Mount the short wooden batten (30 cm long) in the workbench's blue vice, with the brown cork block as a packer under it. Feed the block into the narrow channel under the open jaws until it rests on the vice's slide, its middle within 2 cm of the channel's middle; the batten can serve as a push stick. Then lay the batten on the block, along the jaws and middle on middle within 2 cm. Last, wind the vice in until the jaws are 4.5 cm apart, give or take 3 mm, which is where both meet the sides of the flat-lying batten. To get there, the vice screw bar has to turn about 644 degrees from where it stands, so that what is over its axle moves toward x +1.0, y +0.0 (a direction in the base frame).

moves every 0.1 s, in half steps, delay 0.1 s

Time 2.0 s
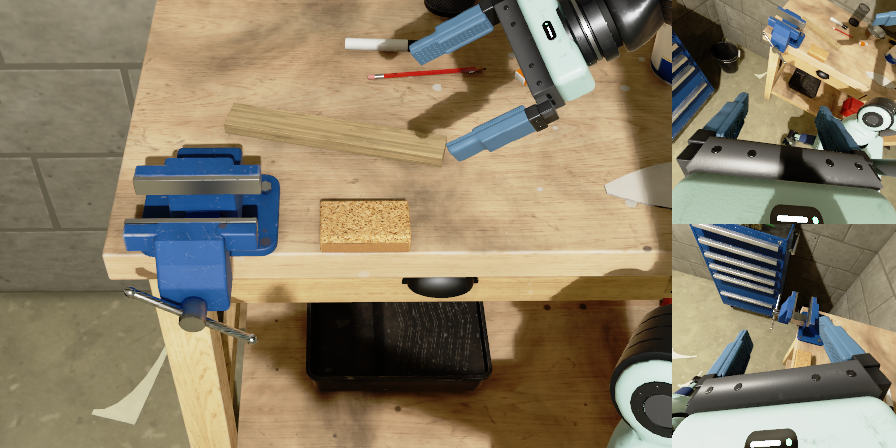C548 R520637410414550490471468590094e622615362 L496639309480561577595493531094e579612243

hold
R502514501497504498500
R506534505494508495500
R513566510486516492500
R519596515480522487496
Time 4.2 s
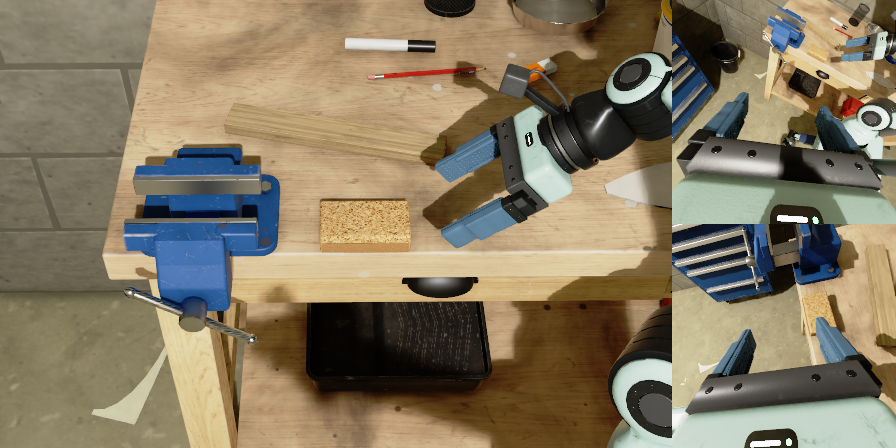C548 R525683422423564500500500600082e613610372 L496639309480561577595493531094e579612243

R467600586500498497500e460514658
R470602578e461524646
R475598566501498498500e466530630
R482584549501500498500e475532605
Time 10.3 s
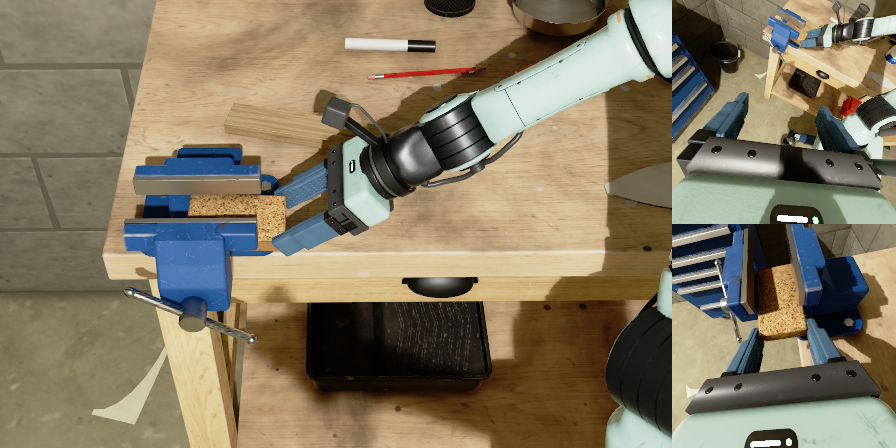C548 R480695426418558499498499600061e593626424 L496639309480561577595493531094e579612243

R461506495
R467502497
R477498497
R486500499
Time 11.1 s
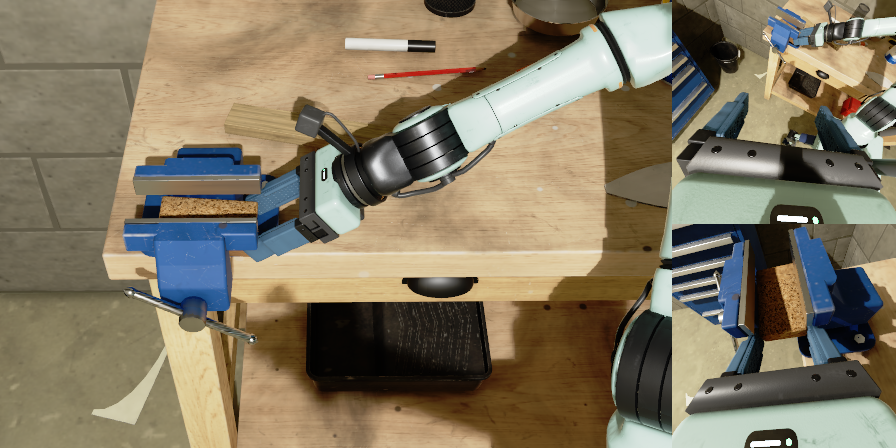C548 R473696425417556499499500600061e590634431 L496639309480561577595493531094e579612243

R497500500500498500511
hold
hold
hold
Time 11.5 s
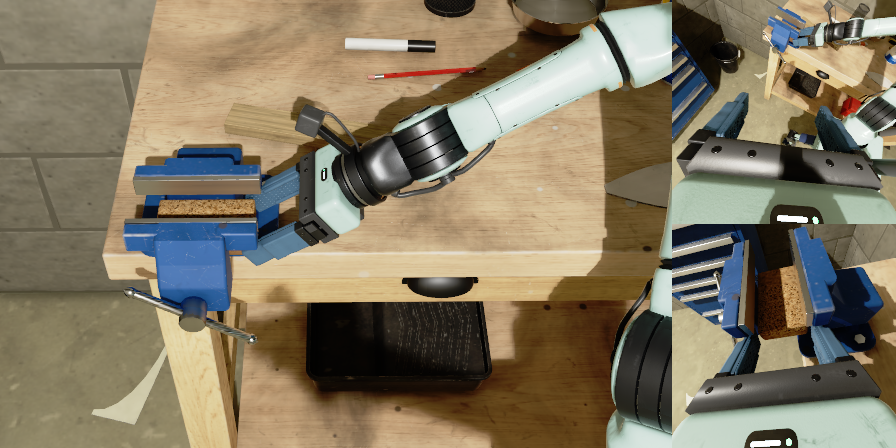C548 R473696425417556499498500600072e590633431 L496639309480561577595493531094e579612243

R500500500
R516500499
R538500499
R563490500
R576478500
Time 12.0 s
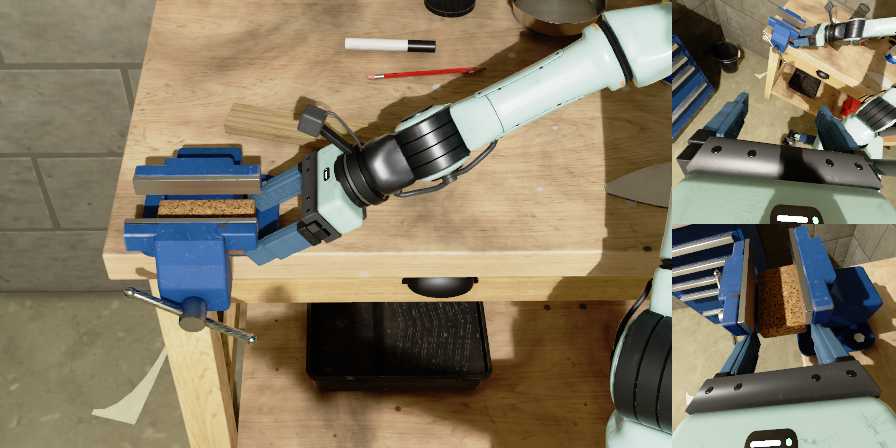C548 R477696425417556498498500600072e594632429 L496639309480561577595493531094e579612243

R575466504502502501500
R564458506500502500500e511398370
R553452510e501414377
R546448512e501432390
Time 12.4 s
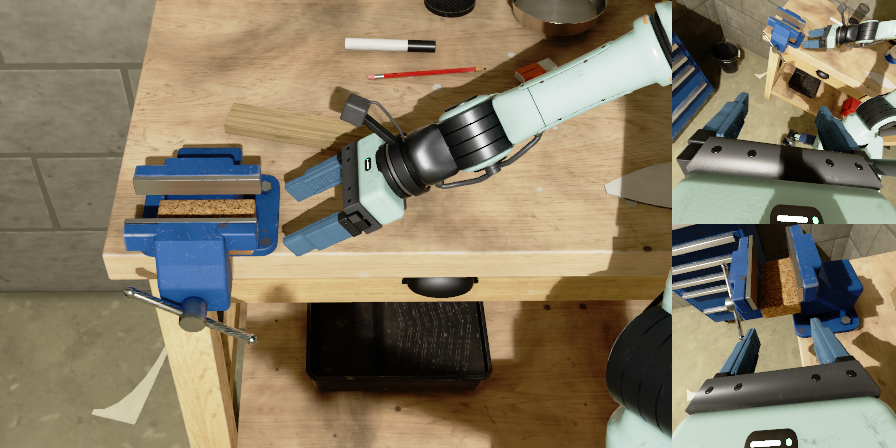C548 R487691426416555500499499600072e598618411 L496639309480561577595493531094e579612243

R551458529498502496500e507456415
R562474560498508493500e509472439
R577494594499512492500e504484462
R584510617499516492500e495490481
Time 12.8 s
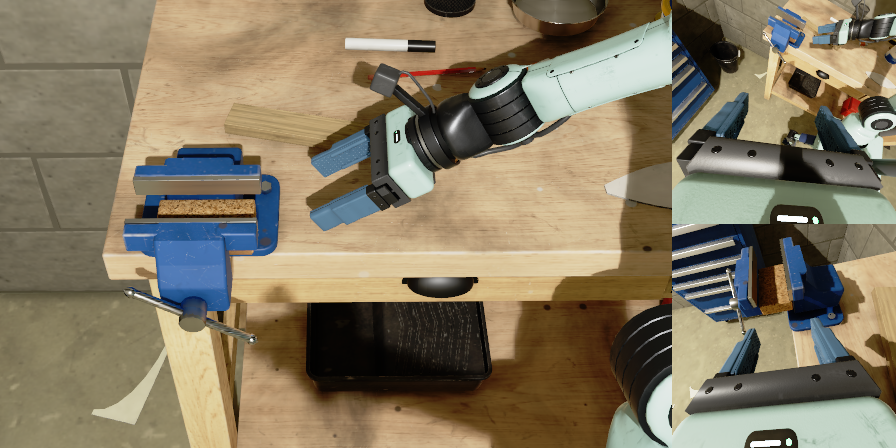C548 R496685433418557502502500600072e599612400 L496639309480561577595493531094e579612243

R587520627499518492500e487494497
R586524631499518492500
R586524631499518492500
R586524631499520492500e472506527
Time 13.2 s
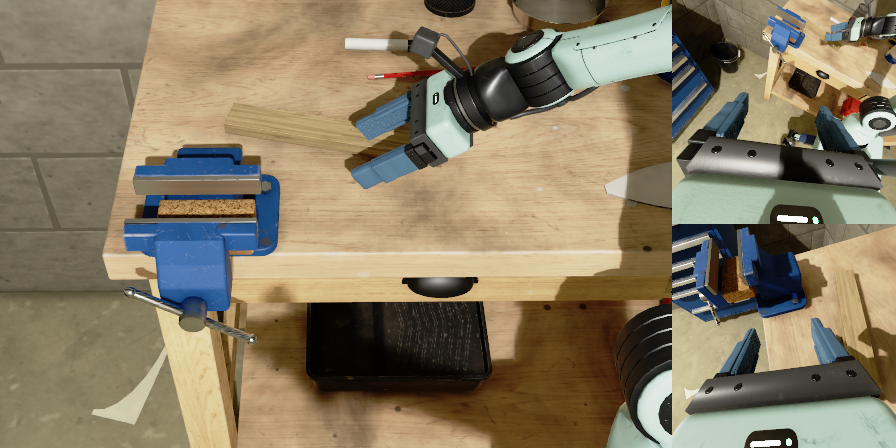C548 R507687450420560508510500599072e596611400 L496639309480561577595493531094e579612243

R583528629500518493500e474512538
R575538623500518493500e475520549
R558546605500514493508e479526554
R530552573
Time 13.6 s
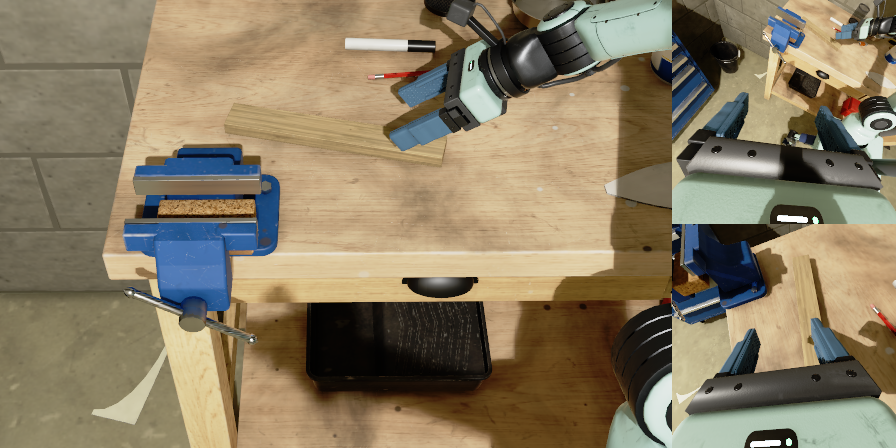C548 R521693471424563515520500598079e592614407 L496639309480561577595493531094e579612243

R510548543501506496500
R500534520
hold
R498508503500502500500
